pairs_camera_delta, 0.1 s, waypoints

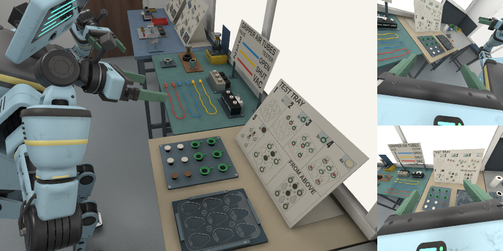R -93 -93 644, 78 7 63, 53 47 -71, 110. L -314 -313 1082, 65 70 -31, -58 19 -79, 110. Base. Camera 735, 0 -78 -63

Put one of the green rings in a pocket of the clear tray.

R: position x=+49 y=+30 z=+73 rotation rx=-1.5 ry=-1.7 rz=+3.7 | L: position x=+0 y=+0 z=+0 | base forward=+0 left=+0 turn_left=+0.0
